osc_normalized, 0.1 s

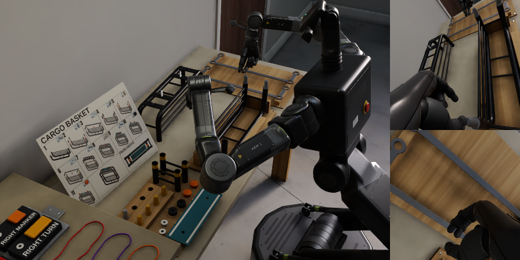R 556 -280 103, -8 77 -63, 7 -63 -78, 14, tips 15 32 125, 24 62 126, 6 61 125, -10 40 66, -21 39 59. L 426 240 192, 0 0 -100, -59 80 0, 16, tips 15 -25 124, 15 -69 126, 7 -44 74, -10 -40 66, -22 -39 60. Base. Camera -332 1403 1180, 45 -66 -60, -83 -56 0

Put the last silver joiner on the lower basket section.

[0.002, 0.001, -0.001, 0.000, 0.000, 0.000, 0.70, 0.000, 0.000, 0.000, 0.000, 0.000, 0.000, 0.000, 0.000, 0.000, 0.000, 0.000, 0.000, 0.000, 0.000, 0.000, 0.004, 0.018, 0.043, 0.000, 0.000, 0.000, 0.58, 0.000, 0.000, 0.000, 0.000, -0.006, 0.000, 0.000, 0.000, 0.000, 0.000, 0.000, 0.000, 0.000, 0.000, 0.000, 0.000, 0.000, 0.000]
